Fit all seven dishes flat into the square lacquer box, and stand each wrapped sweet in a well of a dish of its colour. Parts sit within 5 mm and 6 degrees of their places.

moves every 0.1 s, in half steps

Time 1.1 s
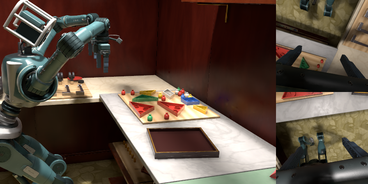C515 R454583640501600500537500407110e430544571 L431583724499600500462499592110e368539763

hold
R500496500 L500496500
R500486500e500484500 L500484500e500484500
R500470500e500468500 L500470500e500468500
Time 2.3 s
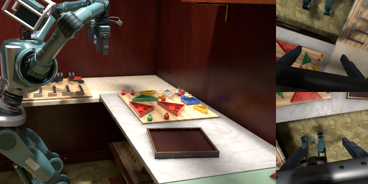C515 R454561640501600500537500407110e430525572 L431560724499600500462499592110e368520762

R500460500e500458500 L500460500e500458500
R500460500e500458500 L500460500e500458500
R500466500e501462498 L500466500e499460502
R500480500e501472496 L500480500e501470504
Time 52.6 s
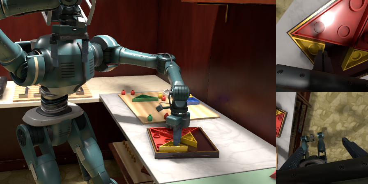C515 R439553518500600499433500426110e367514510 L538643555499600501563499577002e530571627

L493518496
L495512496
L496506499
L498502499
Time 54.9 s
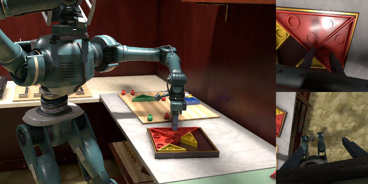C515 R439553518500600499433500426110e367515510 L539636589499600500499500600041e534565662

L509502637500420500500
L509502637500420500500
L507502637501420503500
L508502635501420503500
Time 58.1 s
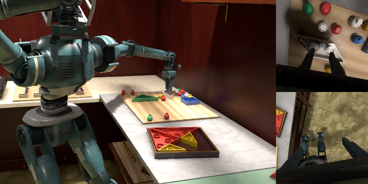C515 R439553518500600499433500426110e367515510 L548638758500600500532500405041e481569727

L501524498
L503528499
L502528501500502500500
L500526500
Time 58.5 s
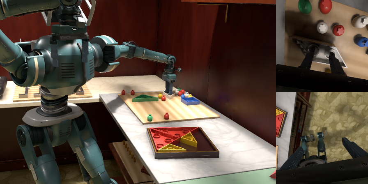C515 R439553518500600499433500426110e367515510 L548644758500600500531500405041e482570726

L500520500
L500512500
hold
hold
L500502500500500500460
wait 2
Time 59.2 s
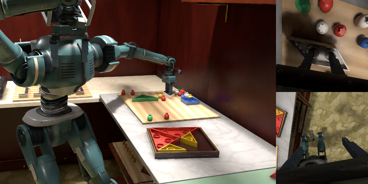C515 R439553518500600499433500426110e367515510 L548646758500600500531500405041e483571726

hold
hold
hold
hold
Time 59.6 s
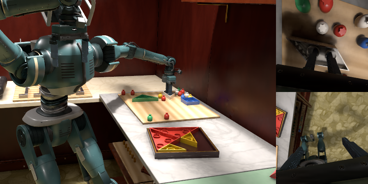C515 R439553518500600499433500426110e367515510 L548646758500600500531500405028e483571726

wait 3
L500490500
L500478500
L498458499
L499444496
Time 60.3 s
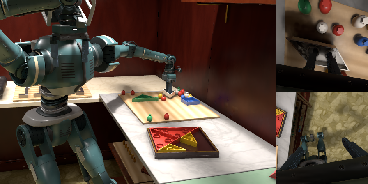C515 R439553518500600499433500426110e367515510 L548642758501600500531500405028e482569727

L501450477e481488507
L504466455
L508482429500502500500
L509492406499504502500
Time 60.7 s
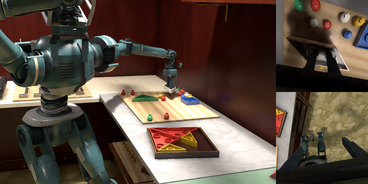C515 R439553518500600499433500426110e367515510 L549634749501600501531500405028e478566728

L511498384497504501500
L514500370498506499500e503498499
L515498366500506500500e512502495
L513498366499504502500e528502492
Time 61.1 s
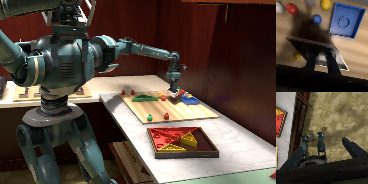C515 R439553518500600499433499426110e367515510 L552634723501600501527501404028e478565728

L514500364497504501500e537496489
L513500366497506501500e547498483
L513498366500506500500e555500478
L513498366500506500500e564504470
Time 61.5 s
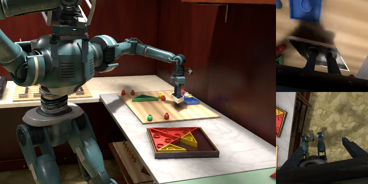C515 R439553518500600499433500426110e367515510 L555634694500600501524500403028e488565724

L514498364
L513498366498504499500
L512498368500506500500
L513498366500506500500
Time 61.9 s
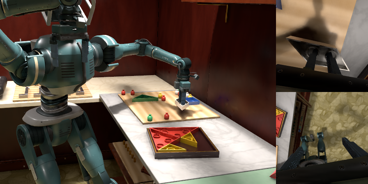C515 R439553518500600499433500426110e367514510 L558634666500600501520500402028e504565715

L514498364500504500500
L513498366498504499500
L512498368498506499500
L513498366500506500500e569498402
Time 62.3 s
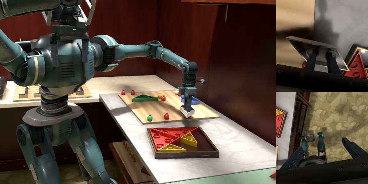C515 R439553518500600499433499426110e367514510 L561634637500600500517500401028e520565698

L514498364500504500500e564494390
L515498366498504499500
L514498370498506499500
L512498374
